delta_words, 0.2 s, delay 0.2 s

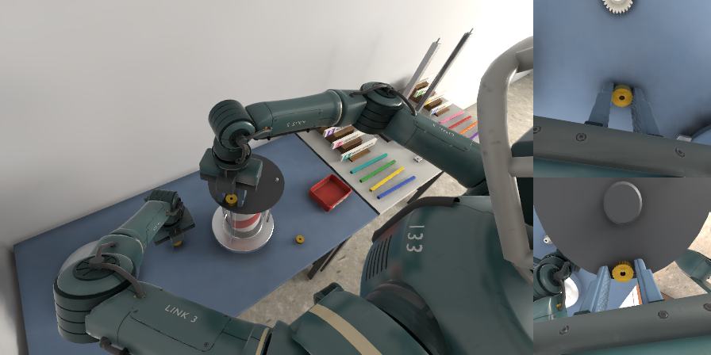R -24 484 330, 0 100 0, 98 0 -21, 33. L -185 751 345, -1 100 0, 82 1 57, 24. Base. Camera 766, 9 77 63, 99 -11 0

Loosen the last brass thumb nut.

R left 2 down 1 cw 55 tipleft 1 L down 3 tipaway 0 close 5
